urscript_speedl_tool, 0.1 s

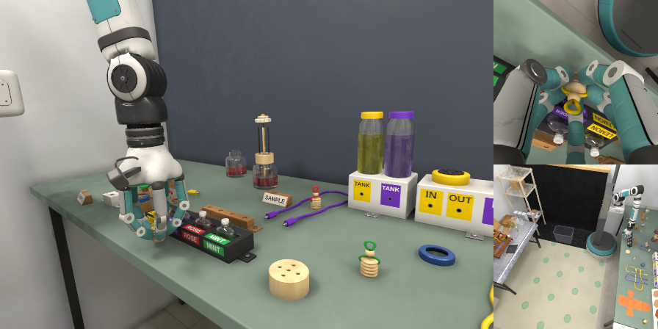R -168 207 458, 0 100 0, -51 0 86, 18, tips 0 -17 146, 16 -4 145, 10 14 146, -10 14 145, -16 -5 145. Base. Camera 249, -1 21 98, 100 5 0

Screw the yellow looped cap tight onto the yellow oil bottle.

speedl(in_tool([-0.030, 0.085, -0.163, 0.01, -0.01, -0.18]), a=5)
rq_move(250)
set_thumb([0.000, 0.000, 0.000])
set_index([0.000, 0.000, 0.000])
set_middle([0.000, 0.000, 0.000])
set_ring([0.000, 0.000, 0.000])
set_little([0.000, 0.000, 0.000])
set_base([0.000, 0.000, 0.00])
